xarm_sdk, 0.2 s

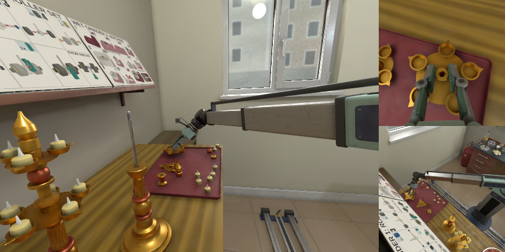R 737 -754 55, 69 26 -68, 35 -94 0, 24. Camera 474 121 403, 19 -95 -25, -98 -18 -6
arm.set_servo_cartesian([737.1, -754.1, 54.6, -179.9, -47.4, 20.1])
arm.set_gripper_position(211)

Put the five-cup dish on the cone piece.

arm.set_servo_cartesian([733.9, -738.3, 109.9, -180.2, -47.9, 21.1])
arm.set_gripper_position(115)
